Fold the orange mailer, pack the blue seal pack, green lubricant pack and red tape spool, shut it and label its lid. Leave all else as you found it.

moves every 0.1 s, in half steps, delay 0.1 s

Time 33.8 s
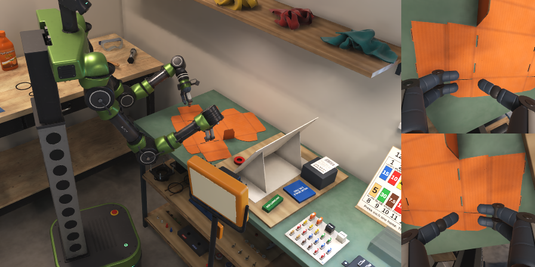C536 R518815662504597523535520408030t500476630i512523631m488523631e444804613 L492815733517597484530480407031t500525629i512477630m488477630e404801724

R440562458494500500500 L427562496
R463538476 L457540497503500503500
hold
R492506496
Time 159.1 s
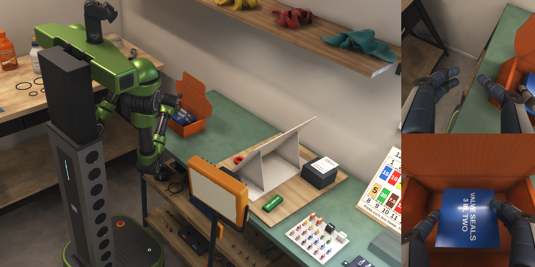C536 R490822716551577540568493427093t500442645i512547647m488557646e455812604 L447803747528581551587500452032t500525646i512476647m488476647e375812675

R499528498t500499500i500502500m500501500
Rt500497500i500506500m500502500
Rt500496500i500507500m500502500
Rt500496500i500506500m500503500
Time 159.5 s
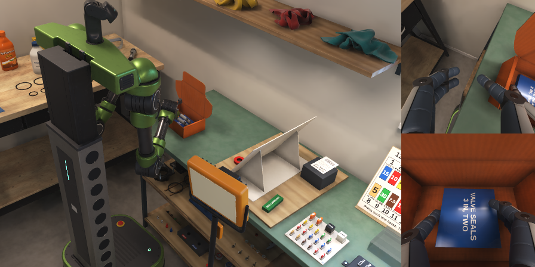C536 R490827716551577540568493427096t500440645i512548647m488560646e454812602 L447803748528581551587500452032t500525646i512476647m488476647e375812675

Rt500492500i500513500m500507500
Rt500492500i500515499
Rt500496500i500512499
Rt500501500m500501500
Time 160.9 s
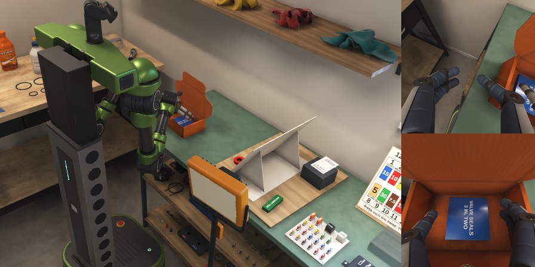C536 R491811715552575540569491428105t500438646i512561647m488561647e456811608 L447803748528581551587500452032t500525646i512476647m488476647e375812675

R571456408468488445500t500512500i500488500m500488500
R586456396466488440500t500512500i500488500m500489500
R594446396465490438500t500512500i500488500m500489500
R600436400464492440500t500512500i500488500m500488500
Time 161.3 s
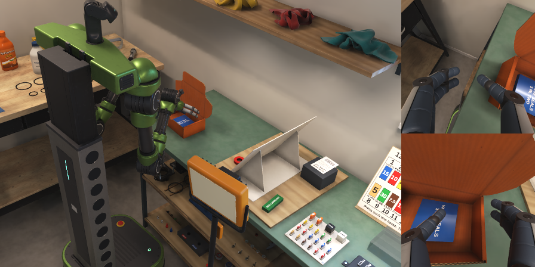C536 R504803700571562532565457437075t500453646i512545647m488546647e455812604 L447803747528581551587500452032t500525646i512476647m488476647e375812675

R602426406464494442500t500502500i500498500m500498500
R604420412466496446500t500508499i500494499m500494499
R605416415469498449500t500501500i500499500m500499500
R606412419471500450500t500508499i500494499m500494499
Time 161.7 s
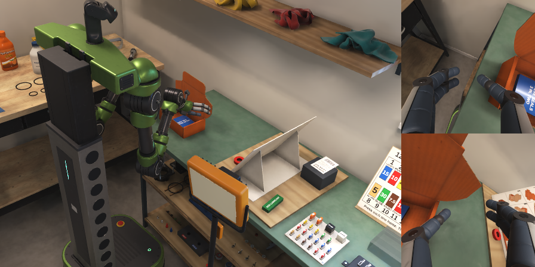C536 R521791686587543526550429450060t500461645i512539646m488539646e456812604 L447803748528581551587500452032t500525646i512476647m488476647e375812675

R607410421473502454500t500500501i500499500m500498500
R606408424473504456500
R606404426474504458500t500498500
R606404426472504459500
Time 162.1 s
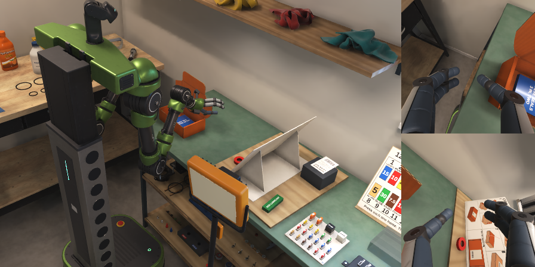C536 R539776673595524520530413462058t500462646i512537646m488537646e460811607 L447803747528581551587500452032t500525646i512476647m488476647e375812675

R606404426472504461500
R606404424471506461500
R604404420471506463500
R601406417469506464500
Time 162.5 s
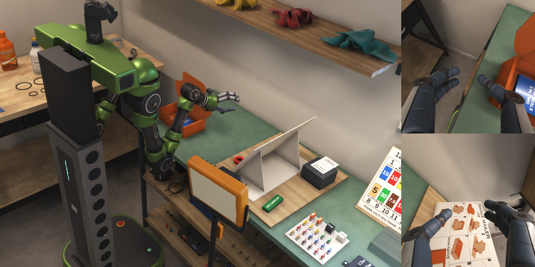C536 R556760661599505516509403476058t500462645i512537646m488537646e468810612 L447803747528581551587500452032t500525646i512476647m488476647e375812675

R600408413465506465500
R597410410462506466500
R596412406458506467500
R594414400455504471500
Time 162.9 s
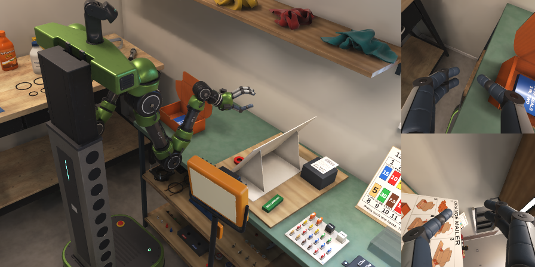C536 R573745647598490514490401496058t500462645i512537646m488537646e479807613 L447803747528581551587500452032t500525646i512476647m488476647e375812675

R594418394449504472500
R592424388446504476500
R590434382441504479500
R586444377436504485500
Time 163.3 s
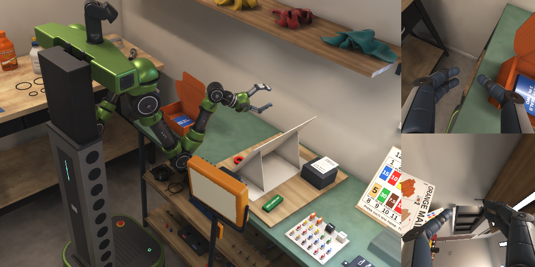C536 R588732630596480517476406525058t500462645i512537646m488537646e492802610 L447803747528581551587500452032t500525646i512476647m488476647e375812675

R583460374430502491500
R576478372427500496500
R570498372426498505500
R560518375428496511500
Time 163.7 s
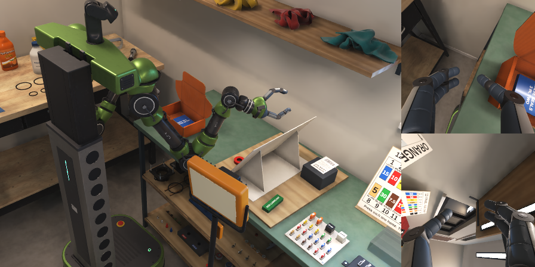C536 R602728610596485525473424560058t500462645i512537646m488537646e502798601 L448803747528581551587500452032t500525646i512476647m488476647e375812675

R551538378428494519500
R544558383430492523500
R533576388433488528500
R522594394437486533500
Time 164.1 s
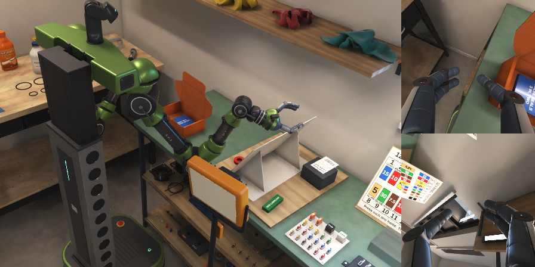C536 R610736591595507531476451584058t500462645i512537646m488537646e506796591 L448803747528581551587500452032t500525646i512476647m488476647e375812675

R510610400441482538500
R499620408444480541500
R488628418449476544500
R478634427455474544500
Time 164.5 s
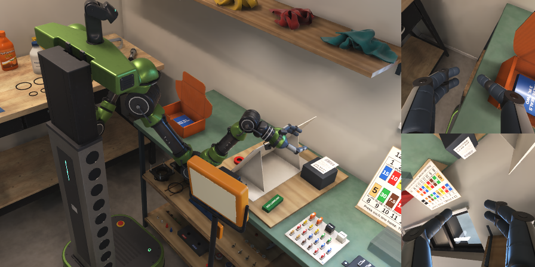C536 R612756576586538534475474593058t500462645i512537646m488537646e504796584 L448803747528581551587500452032t500525646i512476647m488476647e375812675

R469638437460472545500
R461638445464470543500
R452638455468468544500
R443638462470466543500
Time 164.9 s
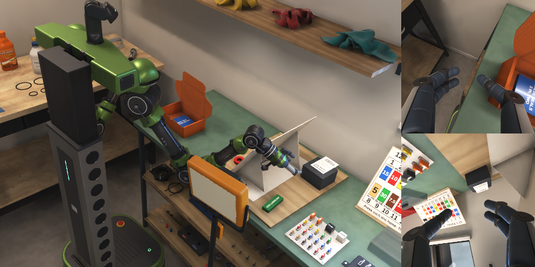C536 R606780566567565536464487592058t500462645i512537646m488537646e500798581 L448803747528581551587500452032t500525646i512476647m488476647e375812675

R435638468474464544500
R431634476478464543500
R436614483483468537500
R446588490488474527500
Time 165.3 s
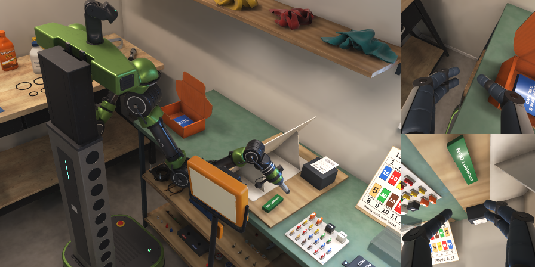C536 R595802562542583537449488585058t500462645i512537646m488537646e495801580 L448803747528581551587500452032t500525646i512476647m488476647e375812675

R465552495493484517500
hold
hold
hold
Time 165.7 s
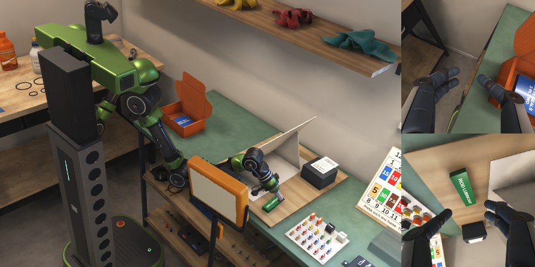C536 R591809561533587537444487582058t500462645i512537646m488537646e493802580 L448803747528581551587500452032t500525646i512476647m488476647e375812675

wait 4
R496496501
hold
hold
R496498501
hold
hold
R501522504
R505546509
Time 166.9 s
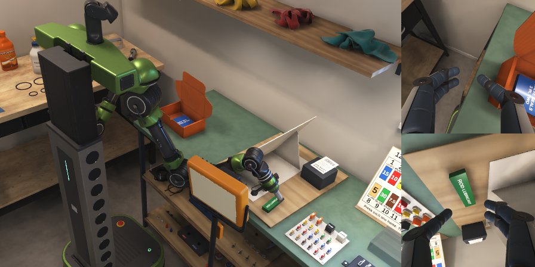C536 R591809561533587537444487582058t500462645i512537646m488537646e492802580 L448803747528581551587500452032t500525646i512476647m488476647e375812675

R509568514
R509570514
R509562514
R506548511
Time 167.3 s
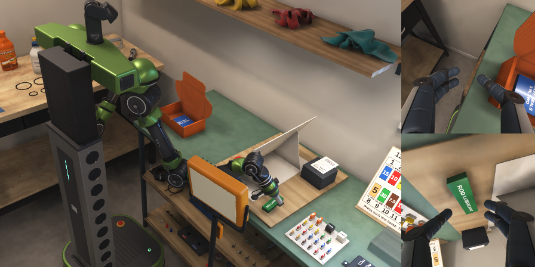C536 R593820563533587537444487582058t500462645i512537646m488537646e489804582 L448803747528581551587500452032t500525646i512476647m488476647e375812675

R502528506
R499514503
hold
Rt500504500i500496500m500496500
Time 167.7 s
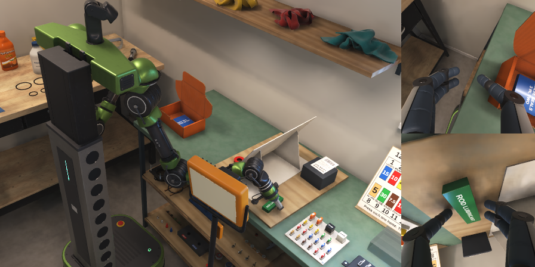C536 R594824564534587537444487582058t500462645i512537646m488537646e488805583 L447803747528581551587500452032t500525646i512476647m488476647e375812675

Rt500512500i500488500m500488500
Rm500488500
Rt500512500i500488500m500488500
Rt500512500i500489500m500489500
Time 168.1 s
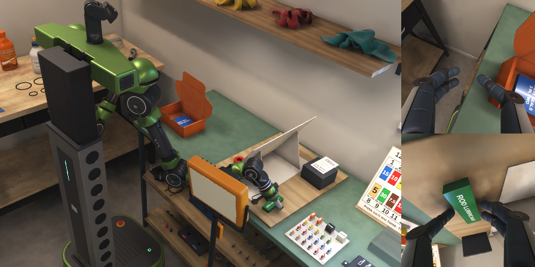C536 R594824564534587536444488582040t500470645i512527646m488527646e488805583 L448803747528581551587500452032t500525646i512476647m488476647e375812675

Rt500501500i500499500m500499500
Rt500503499i500500499m500498499
Rt500504498m500497498
Rt500509498i500495499m500493498
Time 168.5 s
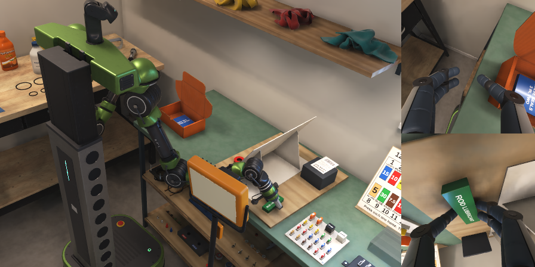C536 R594824564534587537444487582032t500473645i512522646m488524646e488805583 L448803747528581551587500452032t500525646i512476647m488476647e375812675

hold
Rm500493499
Rt500509498i500495499m500492499
Rt500510498i500494499
Rt500511497m500491497
Ri500493498m500490497
R496494499t500512496m500489497
R493482498t500513496i500492497
R491464492
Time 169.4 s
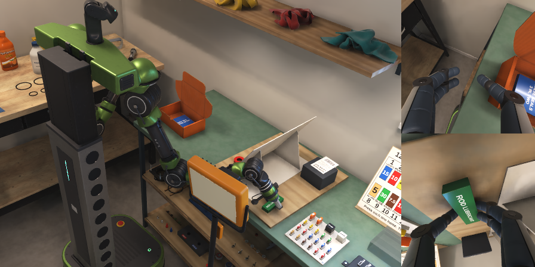C536 R593824564533587537444487582029t500475645i512521646m488523646e488805583 L448803747528581551587500452032t500525646i512476647m488476647e375812675

R488444489t500510497m500492498
R485428486t500509498i500490497
R482420485
R495408497499496496500
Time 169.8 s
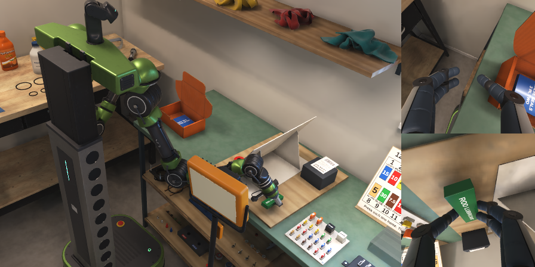C536 R592816562534587537444487582028t500476645i512522646m488521646e491803581 L448803747528581551587500452032t500525646i512476647m488476647e375812675

R518390522499492492500
R539372544498486486500
R550362557499482484500
R551358561498480482500
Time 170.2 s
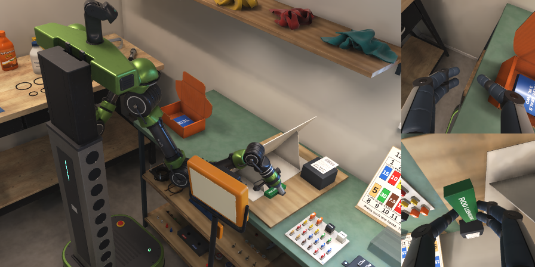C536 R595798566536585538440491579028t500476645i512522646m488521646e499799580 L448803747528581551587500452032t500525646i512476647m488476647e375812675

R549356562498480482500
R548354562498478482500
R546352563498476482500
R540352565500472481500
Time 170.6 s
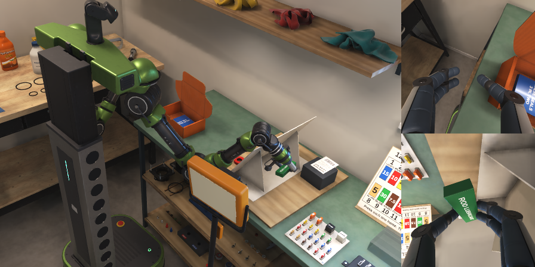C536 R604775576540582541430498572028t500476645i512522646m488521646e513789580 L448803747528581551587500452032t500525646i512476647m488476647e375812675

R532352567500466481500
R515360573498458482500
R491370583497448484500
R456402592499444490500
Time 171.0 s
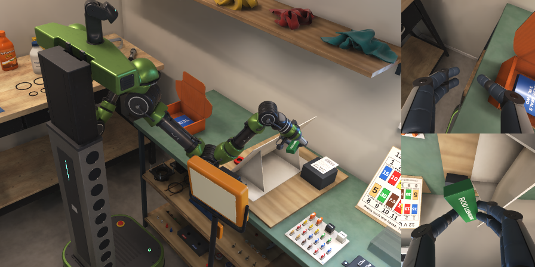C536 R609752587539578548418506557028t500476645i512522646m488521646e524778580 L448803747528581551587500452032t500525646i512476647m488476647e375812675

R420448596499444496500t500510497i500489496
R392498594499450503500t500512497i500488496m500491498
R378534592500456506500t500513496i500487495m500490497
R375556589499464509500t500514496i500486495m500489497
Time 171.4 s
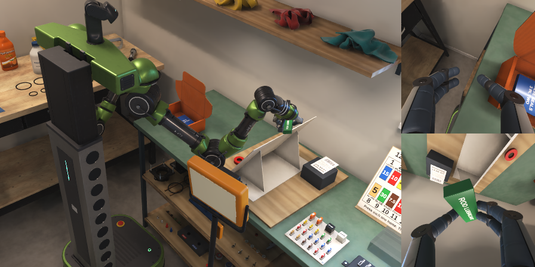C536 R597744603525578557405509530028t500476645i512522646m488521646e524778584 L448803747528581551587500452032t500525646i512476647m488476647e375812675

R377566588499472509500
R380572589499478511500
R380574591499482511500
R383574593497484511500
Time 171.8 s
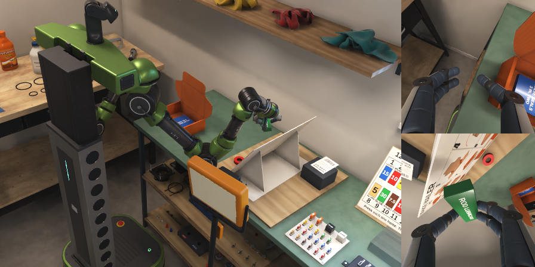C536 R578755617512580559401505514028t500476645i512522646m488521646e514790591 L448803747528581551588500452032t500525646i512476647m488476647e375812675

R384574596497486509500
R387572600497488509500
R390570601497490509500
R391568605499492509500
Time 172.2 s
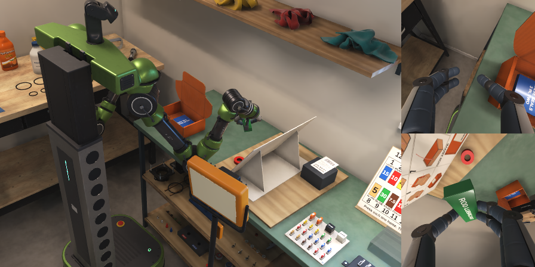C536 R559767633504581558400500507028t500476645i512522646m488521646e500800600 L448803747528581551588500452032t500525646i512476647m488476647e375812675

R392568607498492507500t500509498i500489496m500493498
R395566610496494508500
R397562611496494508500t500511497i500488496m500492498
R398560613496496508500t500509497i500490496m500493498
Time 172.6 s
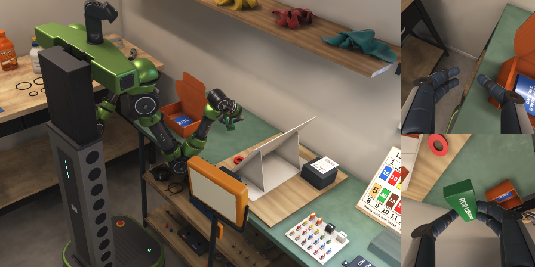C536 R542778651498582557400495503028t500476645i512522646m488521646e483807607 L447803747528581551588500452032t500525646i512476647m488476647e375812675

R400560614496496506500
R402558618496498506500
R404556619t500511497i500488496m500492498
R405554621497500505500t500510497i500489496m500493498
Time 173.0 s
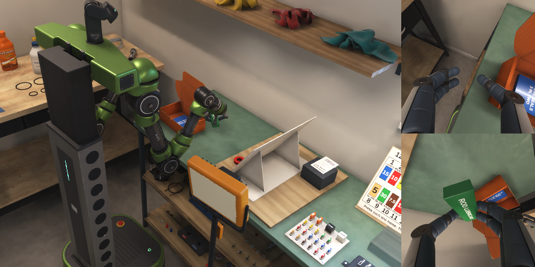C536 R526788670494584554400492502028t500476645i512522646m488521646e470810609 L447803747528581551588500452032t500525646i512476647m488476647e375812675

R405554623496500506500t500512497i500488496m500492498
R408550625496500506500t500513496i500486495m500490497
R409550628495502504500t500514496
R412546630495502504500
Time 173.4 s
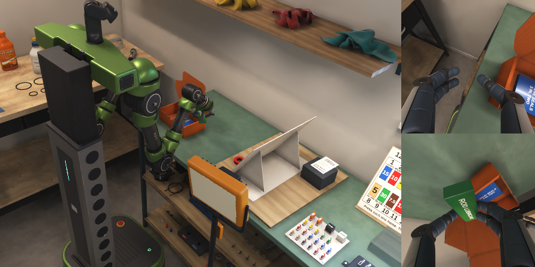C536 R511797690492585552401489502028t500476645i512522646m488521646e464810613 L447803747528581551588500452032t500525646i512476647m488476647e375812675

R412544631495502504500
R419538621497502503500
R433532599497502503500
R453522568
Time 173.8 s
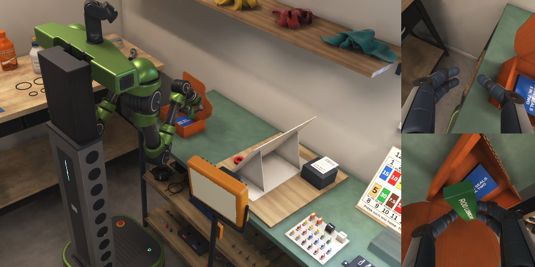C536 R497804711491587549401488504028t500476645i512522646m488521646e462808622 L447803748528581551588500452032t500525646i512476647m488476647e375812675

R474510538
hold
Rt500509498i500489496m500493498
hold
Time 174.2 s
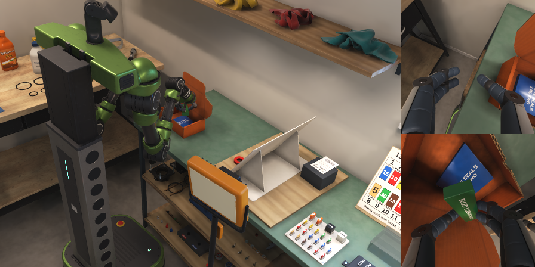C536 R493807718491587549401487505028t500476645i512522646m488521646e461807625 L447803748528581551587500452032t500525646i512476647m488476647e375812675

hold
Rm500494498
hold
R501500496
hold
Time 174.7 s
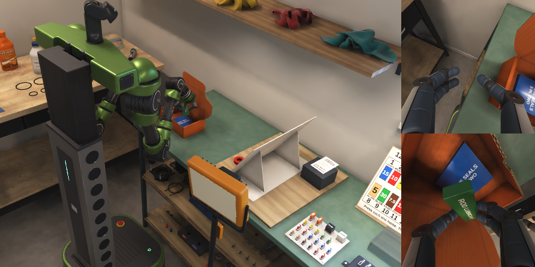C536 R493807718491587549401487504028t500476645i512521646m488521646e461807625 L447803748528581551587500452032t500525646i512476647m488476647e375812675

hold
hold
hold
R501524496
R500550494
